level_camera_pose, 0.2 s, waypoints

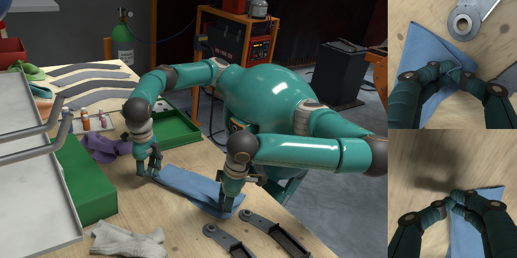R -85 621 775, 14 98 16, 46 -20 86, 0, tips 0 -4 143, 12 5 145, -12 5 145. L 133 619 660, -2 97 24, -9 24 -97, 0, tips 0 6 143, 12 -6 145, -12 -7 145. Base. Camera 654, 4 51 86, 100 -7 0
R479655444514598516546480586000t500500500i500500500m500500500 L533655415498597524491524403000t500500500i500500500m500500500 B500500500

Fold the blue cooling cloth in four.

R479656443t500506497i500495498m500495498 L533656414498597524491524403000t500495498i500505498m500505498
